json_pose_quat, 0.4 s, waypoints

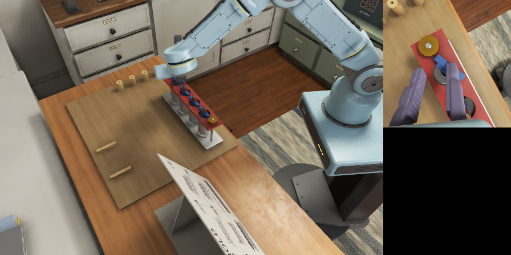R 638 -134 1020, 6 -62 -78, -98 -17 7, 28. Camera 640 693 1703, -4 -64 -76, -100 7 -2
{"arm": {"position": [0.638, -0.134, 1.020], "rotation": [0.236, 0.728, -0.599, 0.233], "gripper": 0.028}}

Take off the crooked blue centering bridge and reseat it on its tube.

{"arm": {"position": [0.636, -0.141, 1.022], "rotation": [0.126, 0.858, -0.482, 0.124]}}
